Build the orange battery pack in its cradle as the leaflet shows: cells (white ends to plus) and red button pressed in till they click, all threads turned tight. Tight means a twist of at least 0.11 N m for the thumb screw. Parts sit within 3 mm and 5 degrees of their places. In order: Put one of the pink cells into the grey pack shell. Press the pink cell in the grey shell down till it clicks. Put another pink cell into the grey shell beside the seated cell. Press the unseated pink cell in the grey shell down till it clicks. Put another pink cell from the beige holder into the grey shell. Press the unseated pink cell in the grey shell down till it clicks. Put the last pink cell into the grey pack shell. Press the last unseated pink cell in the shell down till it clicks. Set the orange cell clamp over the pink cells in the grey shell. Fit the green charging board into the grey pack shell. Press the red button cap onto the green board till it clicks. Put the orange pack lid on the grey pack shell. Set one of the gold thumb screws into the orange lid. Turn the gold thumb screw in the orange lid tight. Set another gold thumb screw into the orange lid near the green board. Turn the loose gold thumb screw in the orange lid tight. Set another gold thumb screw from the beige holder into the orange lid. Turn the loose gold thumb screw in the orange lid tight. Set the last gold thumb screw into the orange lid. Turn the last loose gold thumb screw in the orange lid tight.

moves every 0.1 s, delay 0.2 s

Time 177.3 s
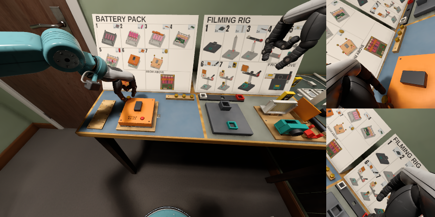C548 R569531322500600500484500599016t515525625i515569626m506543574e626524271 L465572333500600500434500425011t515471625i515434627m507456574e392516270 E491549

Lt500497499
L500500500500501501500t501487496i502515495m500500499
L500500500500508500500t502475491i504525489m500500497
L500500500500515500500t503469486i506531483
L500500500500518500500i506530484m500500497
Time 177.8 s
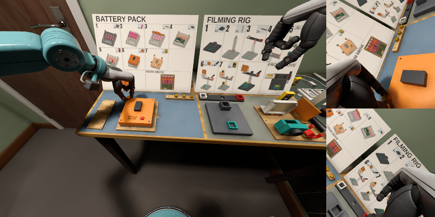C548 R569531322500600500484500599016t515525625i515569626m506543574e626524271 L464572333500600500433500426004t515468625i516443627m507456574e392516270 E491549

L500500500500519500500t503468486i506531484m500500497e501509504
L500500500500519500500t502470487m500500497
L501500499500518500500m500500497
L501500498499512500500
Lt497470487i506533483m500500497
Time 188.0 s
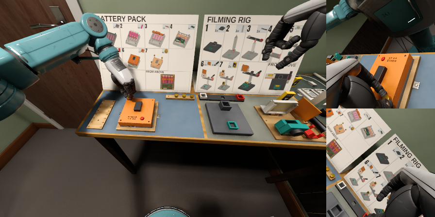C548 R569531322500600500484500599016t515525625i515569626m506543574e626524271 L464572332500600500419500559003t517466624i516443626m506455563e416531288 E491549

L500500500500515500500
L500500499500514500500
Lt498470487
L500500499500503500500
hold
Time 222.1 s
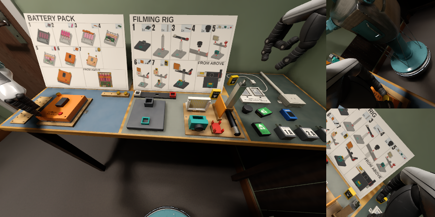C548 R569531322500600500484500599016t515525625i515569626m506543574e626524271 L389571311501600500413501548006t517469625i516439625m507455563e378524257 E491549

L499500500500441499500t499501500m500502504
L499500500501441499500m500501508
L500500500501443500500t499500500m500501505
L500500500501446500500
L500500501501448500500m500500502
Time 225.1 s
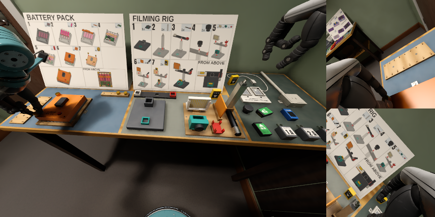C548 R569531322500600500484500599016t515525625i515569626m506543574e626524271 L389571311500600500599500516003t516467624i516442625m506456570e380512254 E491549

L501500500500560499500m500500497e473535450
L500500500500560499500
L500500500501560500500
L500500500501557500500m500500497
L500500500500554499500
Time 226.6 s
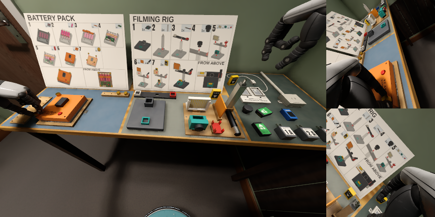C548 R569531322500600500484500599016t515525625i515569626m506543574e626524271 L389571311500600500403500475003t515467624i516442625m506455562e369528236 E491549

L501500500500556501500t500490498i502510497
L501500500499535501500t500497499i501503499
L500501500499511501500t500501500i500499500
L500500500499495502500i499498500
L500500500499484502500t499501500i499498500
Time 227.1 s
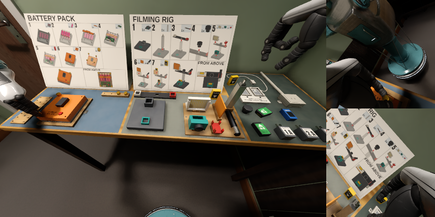C548 R568531323500600500484500599016t515525625i515569626m506543574e626524271 L389572311502600500417501556005t516468625i516441625m506455562e380525259 E491549

L500500500500467501500t499502500i499498500e484498475
L499499500500452500500t500503500i500496500
L499499499500444500500
L499500500500441500500t500501500i500497500m500500502
L500500500500440500500m500501507
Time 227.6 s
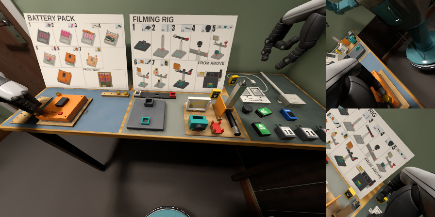C548 R569531322500600500484500599016t515525625i515569626m506543574e626524271 L389572311500600499400500506010t515471624i515437625m506455562e374525250 E491549

L500499500501441500500m500501505e487508449
L500499500501444500500m500501508
L500499500501448500500
L500501500501450500500m500500505
L500500500501451500500
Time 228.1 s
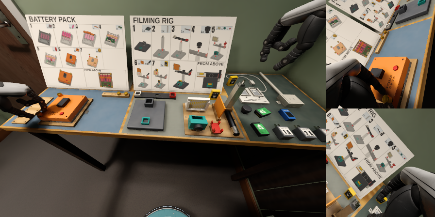C548 R568532323500600500484500599016t515525625i515569626m506543574e626524271 L389572312500600498445498417011t515471624i515435626m506457570e366530225 E491549

L500499500501450500500m500500502
L500499501501449500500
L500500501501447500500
L499500500500444500500
L499500500500442500500
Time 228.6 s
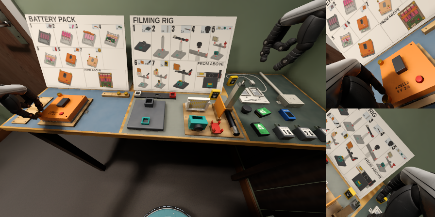C548 R568532323500600500484500599016t515525625i515569626m506543574e626524271 L389572312500600499531499405011t515471625i515435626m507457574e366531221 E491549

L500500500500441501500
L500500500499441501500
L500501499499441500500
L500501499499441500500
L500501499498441500500
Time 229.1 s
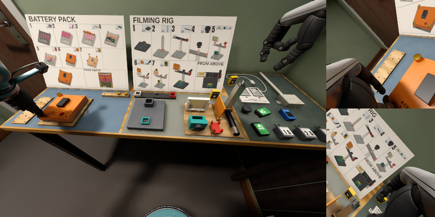C548 R568532323500600500484500599016t515525625i515569626m506543574e626524271 L388572312501600501598499479011t515471625i515435626m507457574e371525243 E491549

L501500500498447501500t500496500i500504500
Re499500500 L501498500500468501500t500495500i500505500e523467516
Lt500495500i500506500
L499499499500499500500t500495500i501506500
Lt500500499i501506500
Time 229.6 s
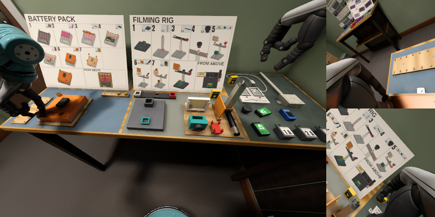C548 R568532323500600500484500599016t515525625i515569626m506543574e626524270 L389572311500600500582500557006t515468625i515439626m507457574e383514260 E491549

Lt500495499i501504499
Lt501490497i501508497m500500497
Lt501484495i502512495
Lm500500497
L500500500500506500500t501484495i502513495m500500497
L500500500500527500500m500500497
L500500501500548500500t501486496m500500497
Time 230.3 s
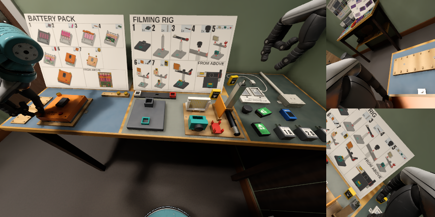C548 R568531323500600500484500599016t515525625i515569626m506543574e626524271 L389572311500600500582500557003t516467624i516442626m507457572e384512260 E491549

L500500500500558500500e477503463
L500500500500560499500m500500497
L501500500500560499500e472525452
L501500500500560499500
L500501500500560500500m500500497
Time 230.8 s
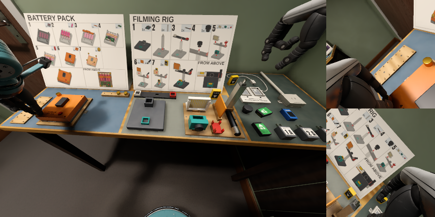C548 R569531322500600500484500599016t515525625i515569626m506543574e626524270 L389571311500600499598500481003t516467624i516442625m507456568e375514245 E491549

L500501500500559500500
L500500500500557499500
L500501500500554499500m500499498
L500501500501551499500
L500500500500550499500
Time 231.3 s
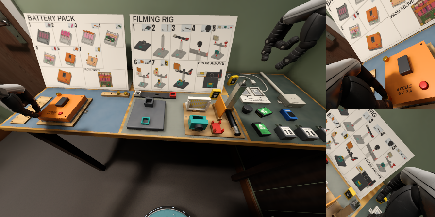C548 R569531322500600500484500599016t515525625i515569626m506543574e626524271 L389572311500600499530499405002t516466624i516441626m507456564e366529222 E491549

L500501500500551500500
L500500500500552500500
L500500500500553500500
L501501500500556500500
L501501500500559500500
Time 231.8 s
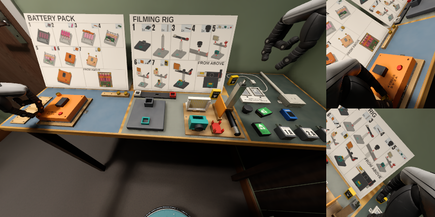C548 R569531322500600500484500599016t515525625i515569626m506543574e626524271 L389572311500600499442499419003t516466624i516441626m507455562e366530223 E491549

L501500500500561500500
L501501500500561500500e523494556
L501501499500561500500e527492553
L501500499499555501500t500490497i501510497
L500500500499532501500t500497499i500503499
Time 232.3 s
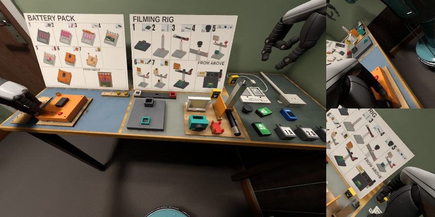C548 R569531322500600500484500599016t515525625i515569626m506543574e626524271 L389572311501600501401500510003t516466624i516441625m507455562e373527248 E491549

L500500500499509501500t500501500i500499500
L500500500500494501500t500501500i500498500e498497496
L500500500500483501500t500502500i500498500
L500500500500465501500t500502500i500498500
L499500500499450501500t499504500i499495500m500500502e477502458
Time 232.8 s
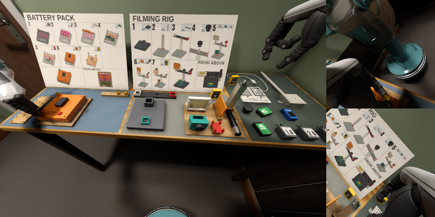C548 R569531322500600500484500599016t515525625i515569626m506543574e626524271 L389571311501600500415501553006t516468625i516440626m507455562e380525259 E491549

L499499500500443500500m500501505
L500499500500441500500t499501500m500501508
L500499500501441499500i500499500m500501505e482508445
L499499500501442499500
L500500500501445500500m499500502
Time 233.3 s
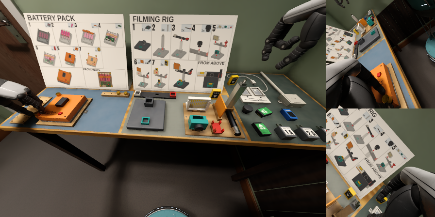C548 R569531322500600500484500599016t515525625i515569626m506543574e626524271 L389572311499600499404499472012t515472625i515435626m507456567e369527238 E491549

L500500500501447500500
L500499500501450500500m500500502
L500499500501451499500m500500502
L500500500501450500500m500500502
L500500501500448500500m500500502e501491512
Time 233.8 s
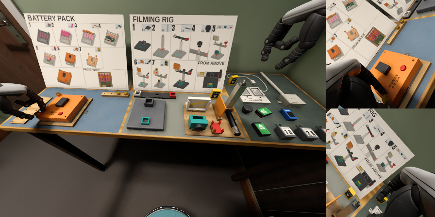C548 R569531322500600500484500599016t515525625i515569626m506543574e626524271 L389572311499600499470499405011t515472625i515434626m506457571e366532220 E491549

L499499501500446500500m500500502
Re499499499 L499499501500444500500e507476534
L499500500500442501500
L499499500500441501500
L500500499500441501500e522477550
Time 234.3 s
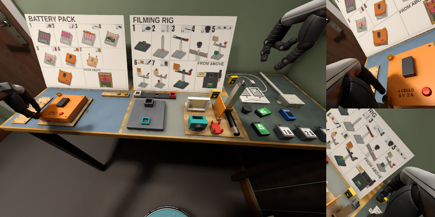C548 R568532323500600500484500599016t515525625i515569626m506543574e626524271 L389572311501600499560499420011t515472625i515434626m506457574e367527228 E491549

L500501499499441501500
L500500500499441500500e527483544
L501501499499441500500e530482540
L501500499499448500500t500495500i500505500e526484530
L501500500499471501500t500494500i500506500
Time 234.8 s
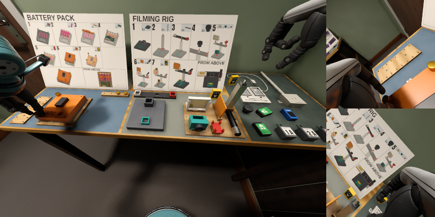C548 R569531322500600500484500599016t515525625i515569626m506543574e626523270 L389572311501600501599499513011t515472625i515434626m506457574e378516251 E491549

Lt500494500i501506500
L500500499500500500500t500494500i501506500
Lt500498499i501503499
Lt501493498i501506498
Lt501488496i502511496m500500497
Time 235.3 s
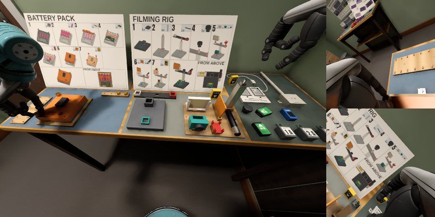C548 R569531322500600500484500599016t515525625i515569626m506543574e626524270 L389571311500600500582500557004t515468625i516439626m506457574e384512260 E491549

L500500500500501500500t501485495i502514495
L499500501500517500500m500500497
L499500501500541500500t501485495m500500497
L499500500500556499500m500500497e478502466
L499500500500560499500m500500497
L500500501500560500500
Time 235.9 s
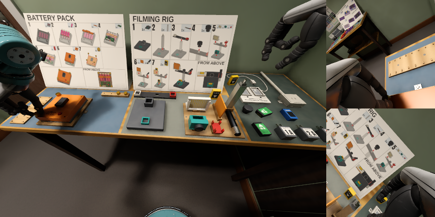C548 R569531322500600500484500599016t515525625i515569626m506543574e626524270 L389572311500600500595500532002t516466624i516441625m506457570e381512255 E491549

L501500501501560500500m500500497e473533452
L500500501501560499500
L499500500500560499500
L500500500500558500500m500500497
L500500500501554500500
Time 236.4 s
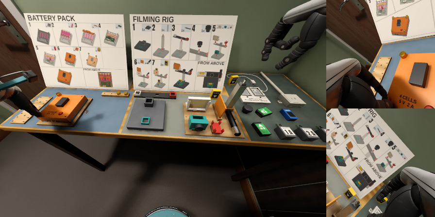C548 R569531322500600500484500599016t515525625i515569626m506543574e626524270 L389572311501600500572499431002t515466624i516441625m507456566e368523231 E491549

L500500500501552499500
L500500500500551500500m500499499
L500500500500551500500
L500500500500551500500
L500500500500552500500
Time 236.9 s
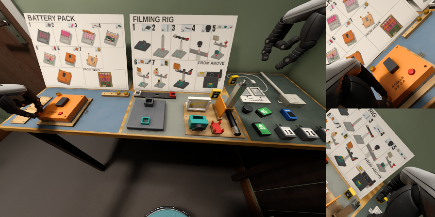C548 R569531322500600500484500599016t515525625i515569626m506543574e626524270 L389572311500600500492500400002t516466624i516441625m507456563e366532219 E491549

L501500500500555500500
L501500500500558500500
L501500500500560500500e516490554
L501501500500561500500
L501500499500561500500e526492555
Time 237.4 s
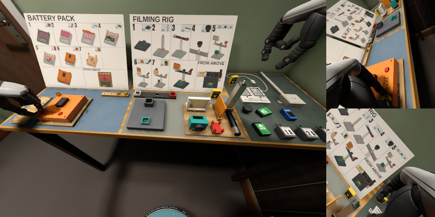C548 R569531322500600500484500599016t515525625i515569626m506543574e626524270 L389572311500600500409500459003t516466624i516441625m507455563e368529234 E491549

L501500499499560501500t500487496i502512496
L501500499499542501500t500494498i501506498e522494533
Lt500501500i500499500
L500500499500499501500
L500500500500489501500t500501500i500498500
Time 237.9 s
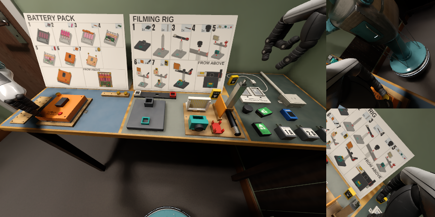C548 R569531322500600500484500599016t515525625i515569626m506543574e626523270 L389572311501600500414501550003t516466625i516441625m507455563e380525259 E491549

L500500500499473501500t500501500i500498500
L499500500499455501500t500503500i500496500
L499499500500444500500t499504500i499496500m500499503e475500451
Re500503502 L499499500501441500500m500501504
L500499500500441500500t499501500m500501508
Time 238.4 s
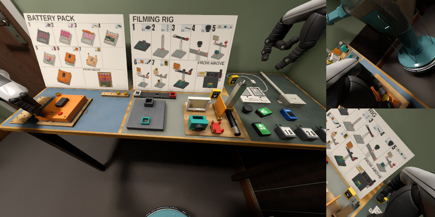C548 R569531322500600500484500599016t515525625i515569626m506543574e626524270 L389572311500600500405500532007t516469625i516438626m507455563e375526252 E491549

L500501500500441500500m500500505
L500499500501444500500m499500504
L500499500502447500500m499500502
L500499501501449499500m500500502
L500500500501450499500m500500502
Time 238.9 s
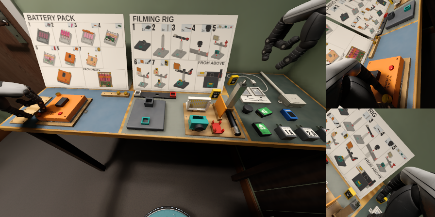C548 R569531322500600500484500599016t515525625i515569626m506543574e626524271 L389572311499600498426498433012t515472625i515435626m507456570e366529226 E491549

L500499500501451500500m500500502
L500499500501449500500m500500502e500493506
L500500501500447500500
Re499499499 L499500501500445500500m500500501e506478530
L499501500500443500500
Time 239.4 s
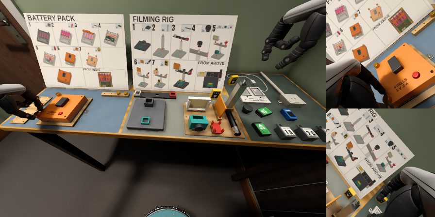C548 R568531322500600500484500599016t515525625i515569626m506543574e626524271 L389572311500600499517499401011t515472625i515435626m506457573e366531220 E491549

L499499500500441501500
L500500499499441501500e520476551
L500501499499441501500
L500500500499441501500e526484546
L501501499499441500500e529483542
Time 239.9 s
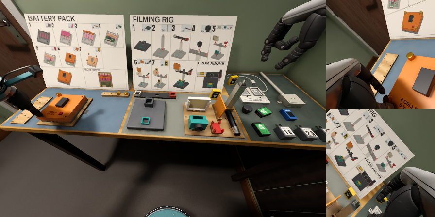C548 R568531323500600500484500599016t515525625i515569626m506543574e626524271 L389572311501600500593499463011t515472625i515435626m506457574e371520240 E491549

L501500499499443500500t500497500i500502500e528484535
L500499500499461500500t500493500i501506500
L500500500
Lt500494500i501506500
Lt500499499i500506500
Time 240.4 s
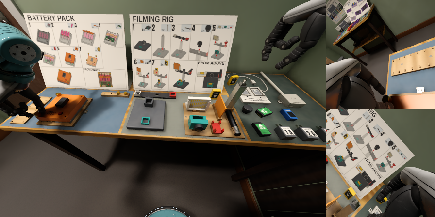C548 R569531322500600500484500599016t515525625i515569626m506543574e626524271 L389572311500600500586500552010t515471625i515435626m506457574e383513259 E491549

Lt500494498i500504499
Lt500489497i501509497m500500498
Lt501484495i502512495m500500497
Li502513495
L500500500500502500500m500500497
L500500500500520500500m500500497e495495490
